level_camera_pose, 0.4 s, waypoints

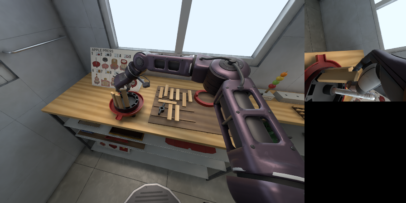R -146 323 404, -15 91 39, -95 -1 -33, 12, tips 12 22 104, 12 56 105, 5 38 53, -8 36 47, -18 35 43. Base. Camera 526, 0 70 71, 100 0 0
R464581351485591539405499467012t500500500i500500500m500500500r500500500l500500500 B500500500

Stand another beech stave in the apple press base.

R463583351485591539405498467000t500509498i501491497l501500501
